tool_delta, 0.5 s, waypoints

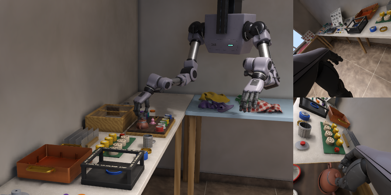R -24 519 2003, 0 100 0, -81 0 -59, 22, tips 14 27 124, 22 65 125, 5 62 125, -12 42 60, -27 38 54. L 489 382 1634, 0 100 0, 65 0 76, 96, tips 15 12 123, 26 -105 124, 5 -106 125, -16 -106 122, -40 -102 103. Base. Camera 628, 0 20 98, 100 0 0

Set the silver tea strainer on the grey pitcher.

R452477428500501516541t501479500i502521500m500523500r500499506l500499505 L500500500 B500500500
